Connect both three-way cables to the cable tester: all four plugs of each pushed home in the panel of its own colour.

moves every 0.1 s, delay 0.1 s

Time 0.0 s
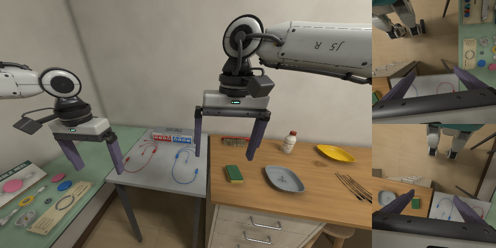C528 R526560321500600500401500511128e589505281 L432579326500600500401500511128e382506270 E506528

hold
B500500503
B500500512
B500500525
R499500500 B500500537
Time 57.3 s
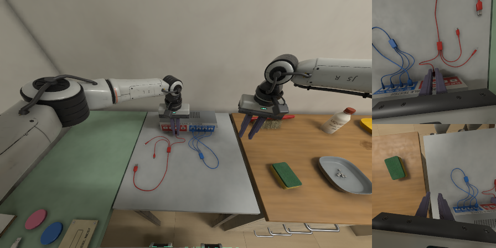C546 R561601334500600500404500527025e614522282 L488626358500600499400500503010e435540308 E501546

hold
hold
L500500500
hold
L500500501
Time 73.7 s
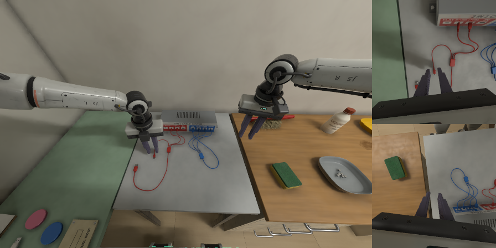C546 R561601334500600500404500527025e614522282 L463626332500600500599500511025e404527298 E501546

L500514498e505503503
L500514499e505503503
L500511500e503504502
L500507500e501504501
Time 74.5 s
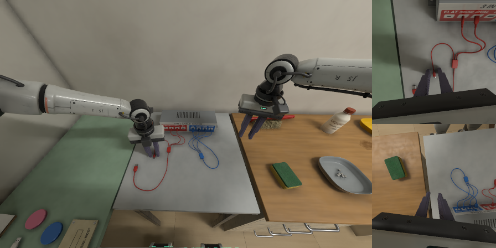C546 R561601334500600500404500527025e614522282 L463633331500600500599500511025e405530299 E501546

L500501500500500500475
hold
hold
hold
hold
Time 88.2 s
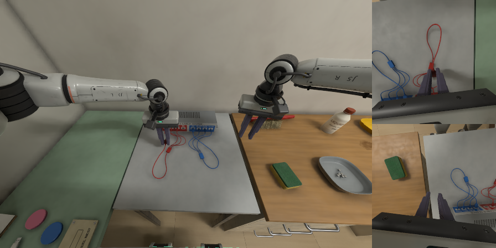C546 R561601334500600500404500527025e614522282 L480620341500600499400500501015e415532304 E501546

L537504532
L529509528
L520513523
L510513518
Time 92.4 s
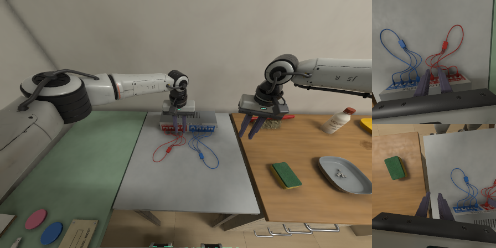C546 R561601334499600500404500527025e614522282 L491619355500600501400500502026e434536308 E501546

L449482476499492500500
L447481480499491500500
L446481483498490500500
L449481485498491501500
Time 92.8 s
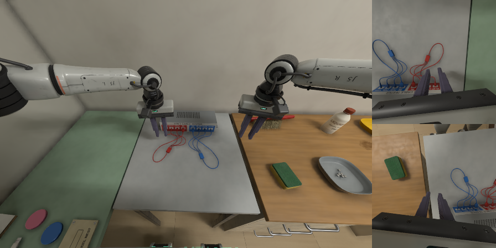C546 R561601334499600500404500527025e614522282 L470611345501600501400501490026e410528301 E501546

L454482487499493501500
L462485490499495500500
L470489493499497500500
L480493495
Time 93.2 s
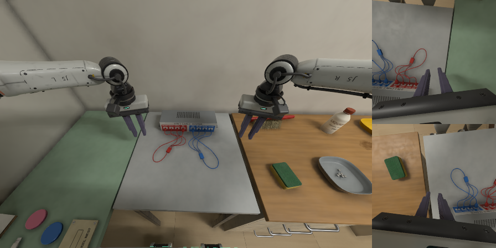C546 R561601334499600500404500527025e614522282 L450604339501600500402501479026e393525291 E501546

L488496497
L495498499
hold
hold
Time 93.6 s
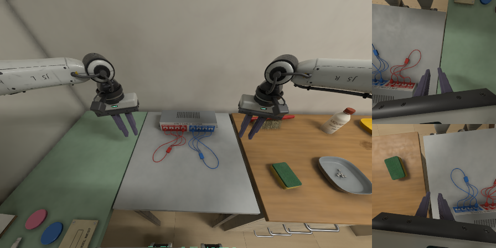C546 R561601334500600500404500527025e614522282 L444601337501600500402501479026e389524287 E501546

L500500500
R499500501
R496502504
R491506509500499500500
R482512519500496500500
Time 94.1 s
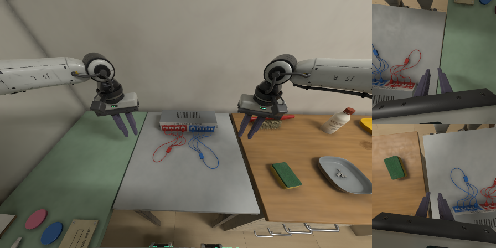C546 R560602335500600500404500527025e613522283 L444601338500600500402500479026e389524287 E501546

R474516528500494500500
R468520533500492500500
R465523536501490500500
R466524534501489500500
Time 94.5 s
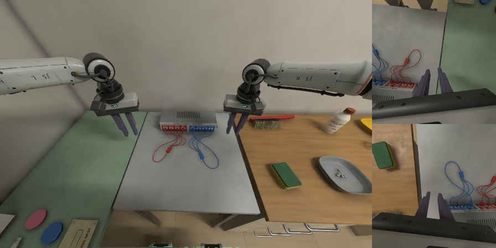C546 R550608346500600499402500519025e601526293 L444601338500600500402500479026e389524287 E501546

R470523531501491500500
R476520525501493500500
R483518518502495500500
R491514511
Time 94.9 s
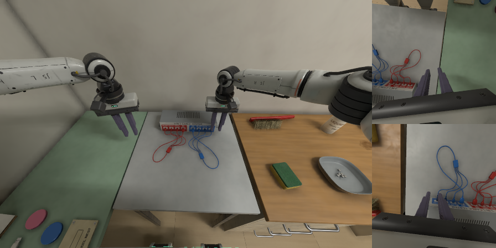C546 R536618359500600498400500505025e582534303 L444601338500600500402500479026e389524287 E501546

R496511505501499500500
R499510502
R499511500
R500507500
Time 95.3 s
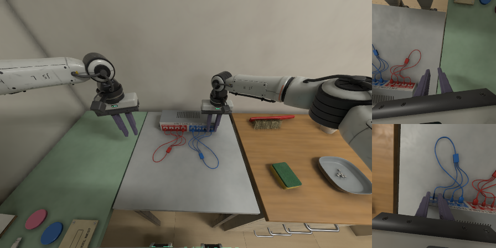C546 R534624362500600500400500503025e578538304 L444601338500600500402500479026e389524287 E501546

hold
hold
hold
R501500501500500500475
hold
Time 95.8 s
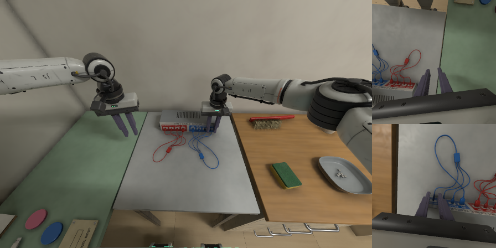C546 R534626362500600500400500503025e578539304 L444601338500600500402500479026e389524287 E501546

hold
hold
hold
hold
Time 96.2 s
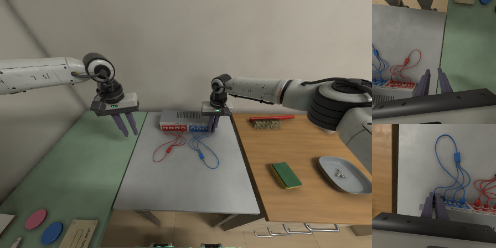C546 R534626362500600500400500503006e577539304 L444601338500600500402500479026e389524287 E501546

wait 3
R501500502
R501500503501501500500
R501499506502501500500
R502499508503500500500
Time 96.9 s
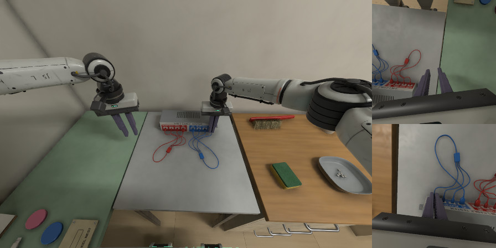C546 R534626362500600500400500503005e577539304 L444601338500600500402500479026e389524287 E501546

R502499510
R502498512504500500500
R502498513
R502498512
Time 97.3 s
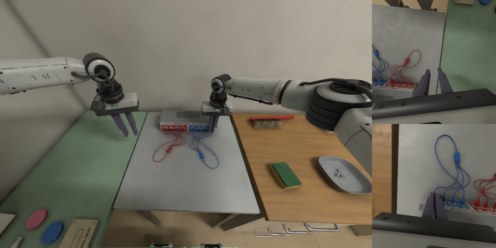C546 R534626363500600500400500502005e577540305 L444601338500600500402500479026e389524288 E501546

R502499508503501500500
R501500504502501500500
R501500501501500500500
R501500500
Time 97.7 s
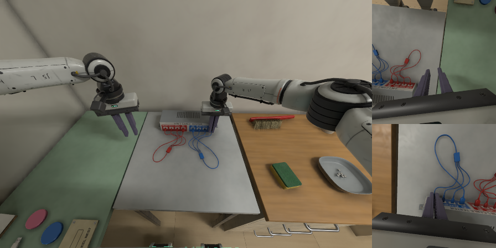C546 R534626362499600500400499503005e577539304 L444601338500600500402500479026e389524287 E501546

hold
R500500500
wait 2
R501500499500500499520
hold
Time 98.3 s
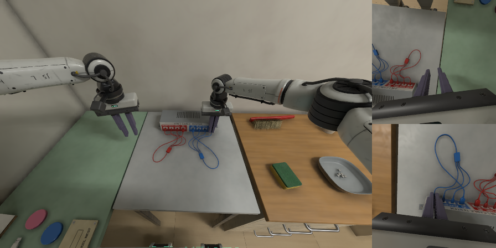C546 R534626362499600500400499503005e578539304 L444601338500600500402500479026e389524287 E501546

hold
R500500500
hold
hold
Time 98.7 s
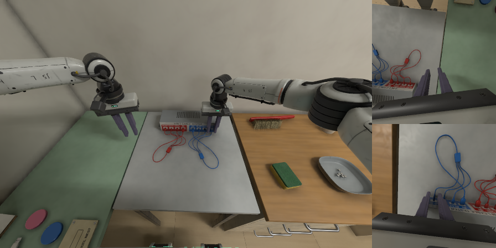C546 R534626362500600500400500503025e578539304 L444601338500600500402500479026e389524287 E501546

R499498500
R499493500
R501489495
R503487486
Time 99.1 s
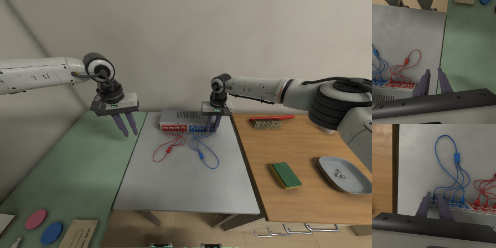C546 R534625362500600500400500503025e578538304 L444601338500600500402500479026e389524287 E501546

R509485476499502500500e524481492
R518483467499505500500e536479486 Le501497500
R527480463500509501500
R533477465499511501500
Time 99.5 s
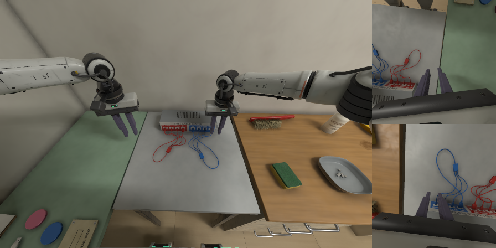C546 R538618352500600500400500506025e589531300 L444601337500600500402500478026e389524287 E501546

R535475471499511500500
R533476476499510500500
R530479481499508500500
R524482486499506500500
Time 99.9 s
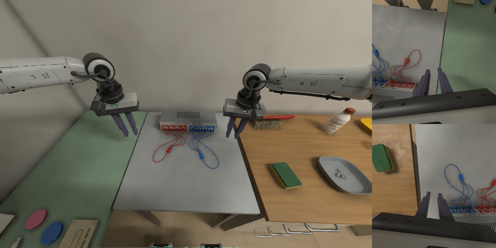C546 R552608339499600501402499522025e607524289 L444601338500600500402500479026e389524287 E501546

R517487490
R511492494499501499500
R506496497
R502498499
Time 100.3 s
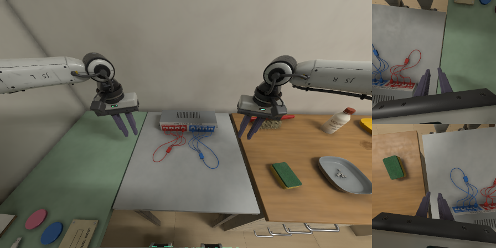C546 R560602334500600500404500527025e614523282 L444601338500600500402500479026e389524287 E501546

hold
hold
hold
hold
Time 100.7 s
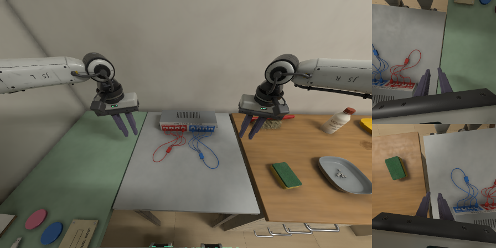C546 R561601334500600500404500527025e614522282 L444601338500600500402500479026e389523287 E501546

hold
hold
hold
hold
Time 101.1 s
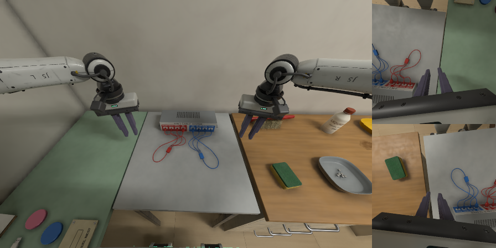C546 R561601334500600500404500527025e614522282 L444601338500600500402500479026e389523287 E501546

done
